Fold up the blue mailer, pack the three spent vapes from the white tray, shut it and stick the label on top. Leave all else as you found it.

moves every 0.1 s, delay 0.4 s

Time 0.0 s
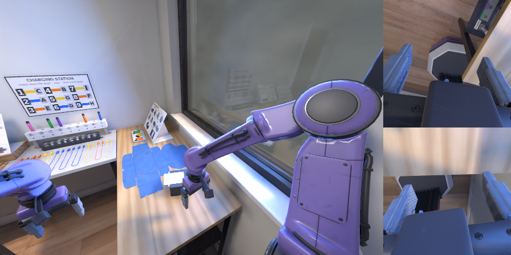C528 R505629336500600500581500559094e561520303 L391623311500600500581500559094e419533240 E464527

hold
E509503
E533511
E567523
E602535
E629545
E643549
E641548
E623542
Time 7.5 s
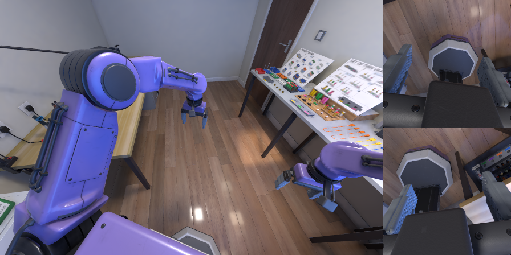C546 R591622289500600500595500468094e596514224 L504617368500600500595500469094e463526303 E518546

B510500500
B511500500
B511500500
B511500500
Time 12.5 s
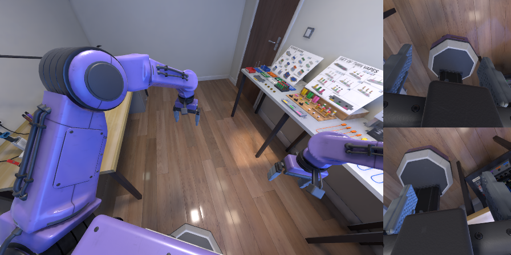C548 R585622298500600500598500478094e596513235 L490616368500600500598500478094e456526300 E512547

E341538
E358534
E383528
E416520
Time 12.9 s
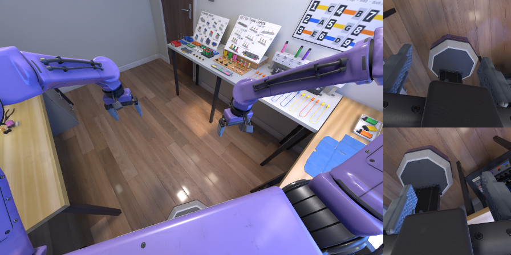C555 R535619335500600500594500534094e579511287 L419614343500600500594500534094e426523267 E480555

hold
hold
hold
hold
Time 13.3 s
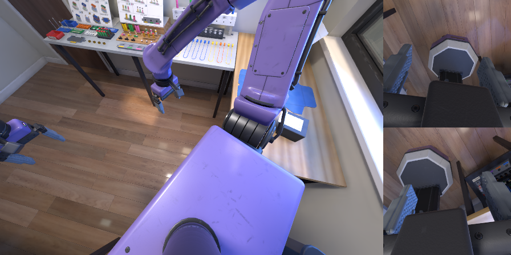C564 R470617339500600500558500582094e534508325 L370611278500600500558500582094e420521220 E445564

hold
hold
hold
E503501
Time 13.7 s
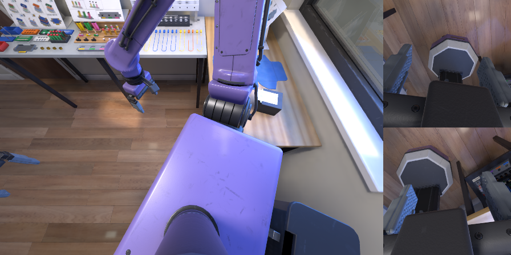C566 R453616333500600500543500590094e518508330 L365611257500600500543500590094e423520208 E435566

E520501
E548503
E584504
E616505
E641506
E653506
E652506
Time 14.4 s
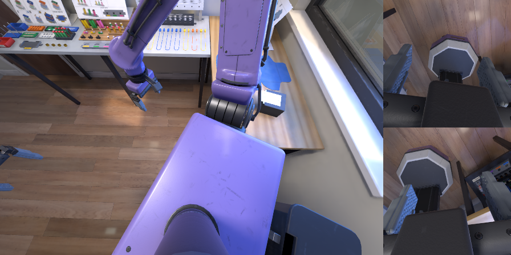C566 R459616335500600500548500588094e523508329 L366611264500600500548500588094e422520212 E438566

E637506
E611505
E575503
hold
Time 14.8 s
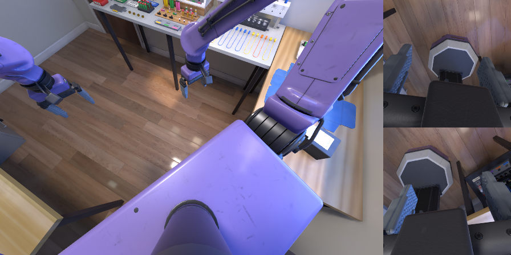C568 R513616343500600500585500553094e566507306 L397610326500600500585500553094e420520254 E468567

hold
hold
hold
hold
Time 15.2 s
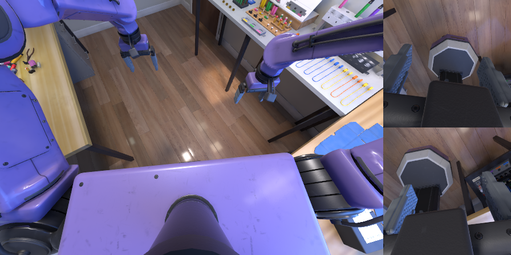C569 R563616324500600500600500506094e592507266 L454610365500600500600500506094e439520291 E497569

hold
hold
B500500505
B500500518
L499500500 B500500537
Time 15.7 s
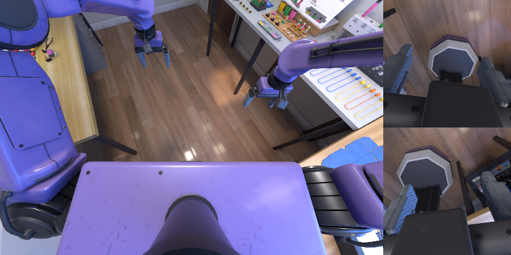C569 R568616320500600500600500499094e593507260 L462610368500600500600500499094e443520294 E500569

R498500501 B500500555
L497500499 B500500567
R498499499 L498499497 B504500582
B508499590
L497503505 B504499573
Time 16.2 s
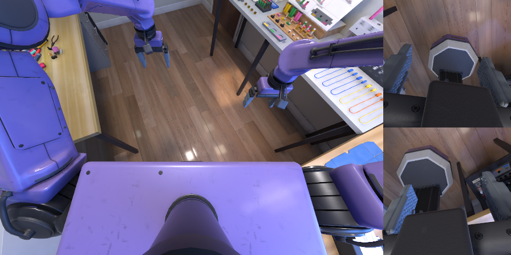C569 R568616320500600500600500499094e593507260 L462610368500600500600500500094e442520294 E500569

B499499552
L502498498 B497499532
R503497493 L504495494 B498499513
R504498495 B504499500
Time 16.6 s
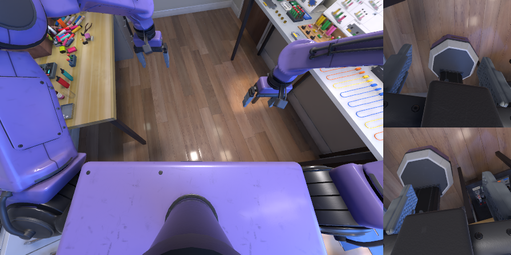C569 R568615321500600501600500499094e593507263 L461609368500600501600500499094e442519296 E500569

R503501500 L503501502 B516499497
B530499500
B543499505
B553500506
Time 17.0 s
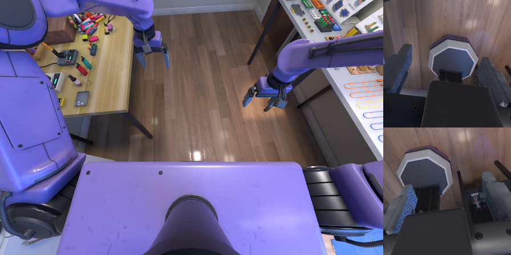C569 R568615321500600500600500499094e593507261 L462610368500600500600500499094e443519295 E500569

B562500506
B567500505
B571500504
B572501504
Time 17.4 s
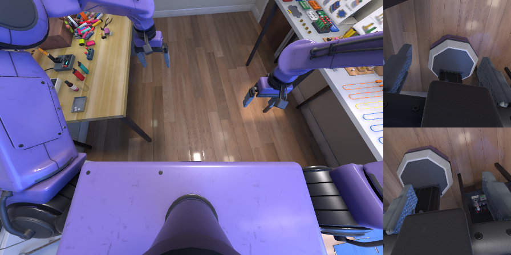C569 R568616320500600500600500499094e593507261 L462610368500600500600500499094e442520295 E500569

B571501504
B567501503
B561501501
B554501501
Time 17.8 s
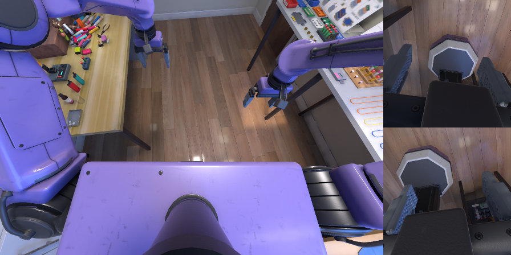C569 R569616320500600500600500499094e593507261 L462610368500600500600500499094e443520295 E500569

B544501500
B532501500
B519501499
B508501498
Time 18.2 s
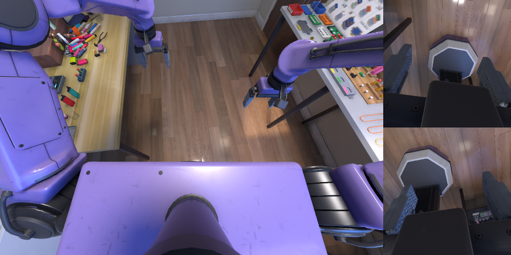C569 R569616320500600500600500499094e593507260 L462610368500600500600500499094e443520294 E500569

B503501496
B504501492
B507501488
B510501483
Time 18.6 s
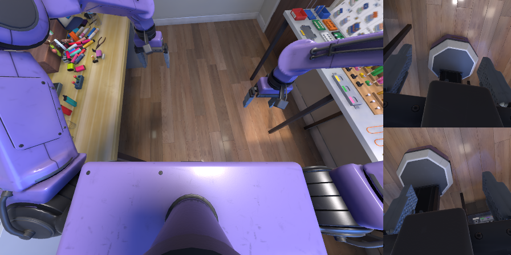C569 R569616320500600500600500499094e593507259 L462611368500600499600500499094e442520293 E500569

B513500480
L501500501 B516500476
B519500472
B521500468
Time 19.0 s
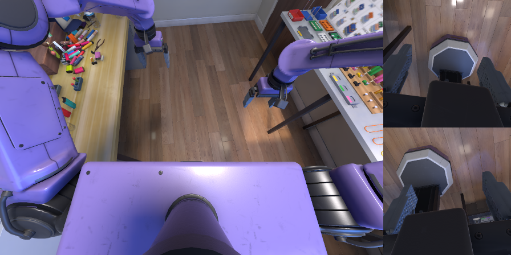C569 R569615320500600500600500499094e593507261 L462610368500600500600500499094e443520295 E500569

B524500464
R501500501 B527500460
B530499456
R501500500 B532499451
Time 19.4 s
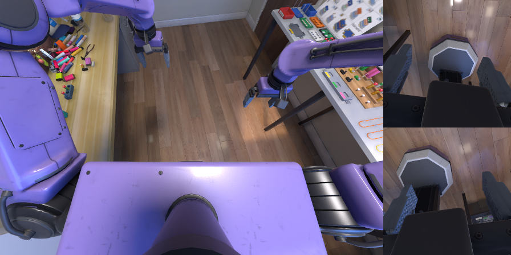C569 R569616320500600500600500499094e593507261 L462610368500600500600500499094e443520295 E500569

L501500500 B535499448
B537498445
B540498440
L501500501 B542498437
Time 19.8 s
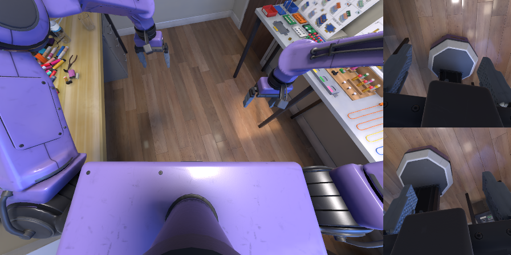C569 R569615320500600500600500499094e593507260 L462610368500600500600500499094e443520294 E500569

B545497435
B546497430
B548497428
B550496427
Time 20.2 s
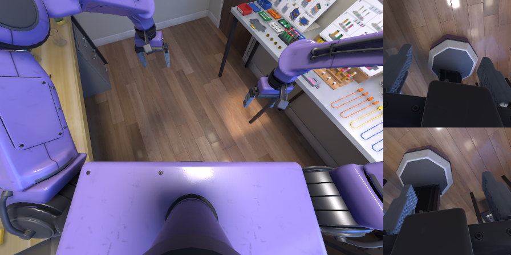C569 R569615320500600500600500499094e594507260 L462610368500600500600500499094e443520295 E500569

B553496423
R501500500 L501500500 B555496422
B556496421
B557495417
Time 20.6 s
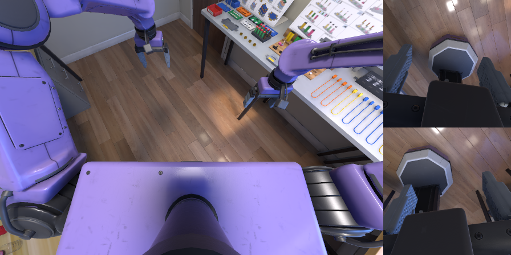C569 R569616320500600500600500499094e593507260 L462610368500600500600500499094e443520294 E500569

B559495415
B560495414
L502500500 B561495414
B562494411
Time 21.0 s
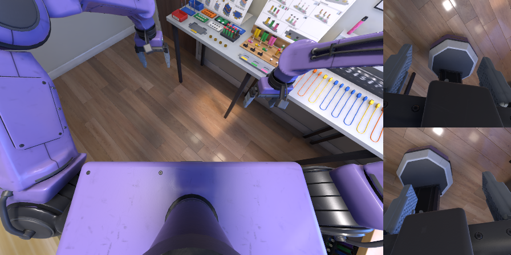C569 R569615320500600500600500499094e594507260 L462610368500600500600500499094e443520294 E500569

B564494410
B565494409
B565494409
B565494407
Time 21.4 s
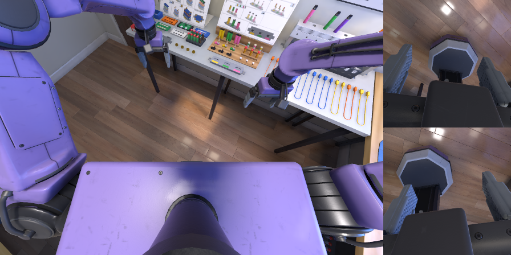C569 R569615320500600500600500499094e594507260 L462610368500600500600500499094e443520294 E500569

R501500499 B566494406
B567494406
B567493405
B567493405
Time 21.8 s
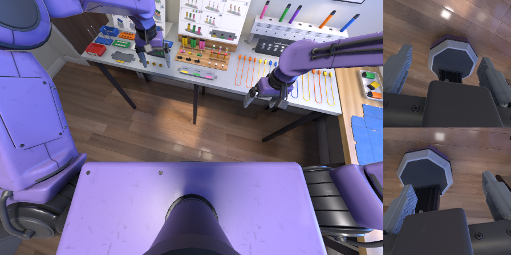C569 R569615320500600500600500499094e594507260 L463610368500600500600500499094e443520294 E500569

B566493406
B566493408
B566493407
B566494408
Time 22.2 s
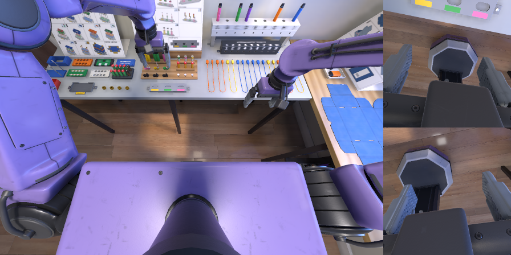C569 R569615320500600500600500499094e594507260 L463610368500600500600500499094e443520294 E500569

B565494409
B565494409
B564494409
B563494412
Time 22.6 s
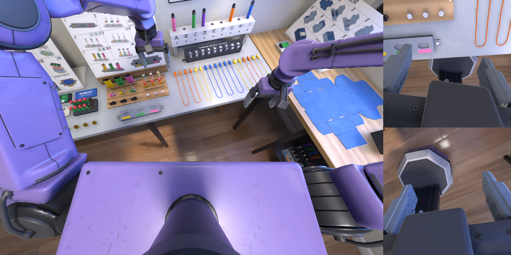C569 R569615320500600500600500499094e594507260 L463610368500600500600500499094e443520295 E500569

B562494414
B561494416
B559495418
B558495421
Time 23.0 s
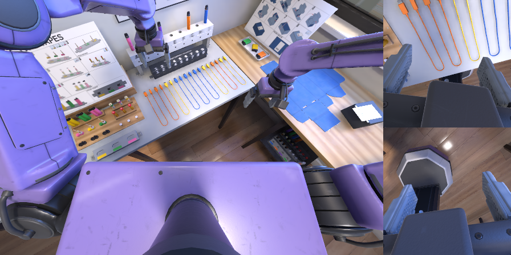C569 R569615320500600500600500499094e594507260 L463610368500600500600500499094e443520294 E500569

B557495423
L500499499 B555495424
B553496428
B552496432
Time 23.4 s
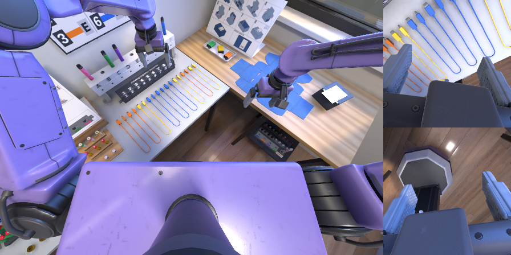C569 R569616320500600500600500499094e594507260 L463610368500600500600500499094e443520294 E500569

B550497434
B548497436
R500500500 B545497439
B544497441
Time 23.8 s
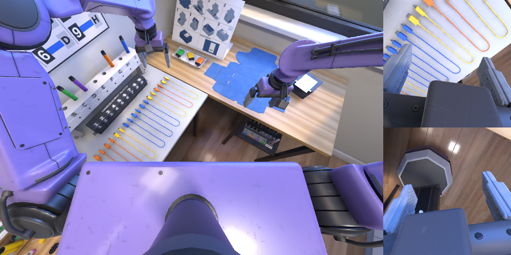C569 R569616320500600500600500499094e594507259 L463610368500600500600500499094e443520294 E500569

B541498445
B539498449
L499500499 B537498452
B535499454
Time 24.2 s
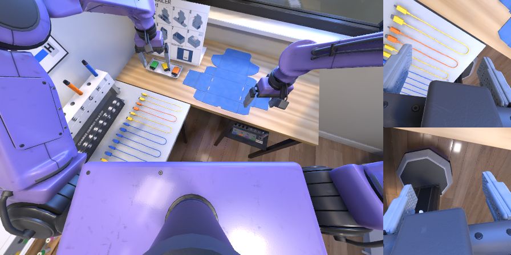C569 R569616320500600500600500499094e594507260 L462610368500600500600500499094e443520294 E500569

B532499459
B529499462
B527499465
B524499469
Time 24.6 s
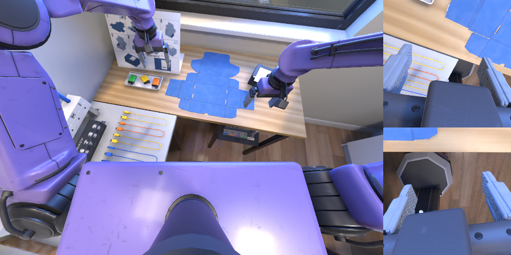C569 R569616320500600500600500499094e593507260 L462610368500600500600500499094e443520294 E500569

R499500500 B521500472
B518500475
L499499499 B516500478
B513500480
